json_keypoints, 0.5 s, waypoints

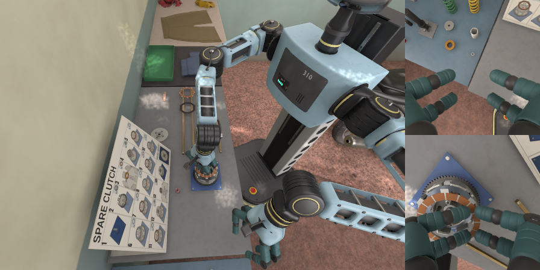R 494 41 770, 4 -10 -99, 39 -91 11, 4, tips 19 -10 109, 19 10 109, -19 10 109, -19 -10 109. L 511 349 894, 45 12 -89, 1 -99 -12, 41, tips 19 28 113, 19 -28 113, -19 -28 113, -19 28 113. Base. Camera 653 348 1450, -27 -52 -81, -91 42 4
{"right": {"points": [489.5, 53.2, 889.7, 489.3, 51.9, 769.1, 498.6, 30.4, 771.6], "thumb": [18.5, -9.8, 108.7], "index": [18.6, 10.0, 108.7], "middle": [-18.6, 10.2, 108.6], "ring": [-18.6, -9.7, 108.7]}, "left": {"points": [457.7, 335.1, 1000.5, 511.9, 318.8, 890.4, 511.1, 379.1, 897.8], "thumb": [18.5, 28.4, 112.6], "index": [18.6, -28.5, 113.1], "middle": [-18.6, -28.4, 112.6], "ring": [-18.6, 28.3, 112.6]}, "base": [0.0, 0.0, 0.000]}

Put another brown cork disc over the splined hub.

{"right": {"points": [489.0, 56.0, 887.5, 489.8, 53.4, 767.1, 497.8, 35.2, 769.3], "thumb": [18.5, -7.5, 106.9], "index": [18.6, 7.1, 107.0], "middle": [-18.6, 7.1, 106.6], "ring": [-18.6, -6.4, 106.0]}, "left": {"points": [457.7, 334.7, 1000.5, 512.0, 318.4, 890.5, 511.2, 378.6, 897.9], "thumb": [18.5, 28.8, 112.6], "index": [18.6, -28.7, 113.1], "middle": [-18.6, -29.0, 112.6], "ring": [-18.6, 28.3, 112.5]}, "base": [0.1, 0.1, 0.000]}
